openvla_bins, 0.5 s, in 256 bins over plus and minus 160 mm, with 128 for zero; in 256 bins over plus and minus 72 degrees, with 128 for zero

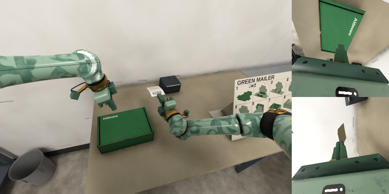R 72 -3 640, -34 -64 69, 0 73 68, 0. L -136 42 510, 20 67 72, -28 -66 70, 0. Base. Camera 570, 0 -73 -68

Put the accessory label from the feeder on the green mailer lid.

69 176 76 128 128 127 0 128 128 128 128 128 128 0 128 128 128
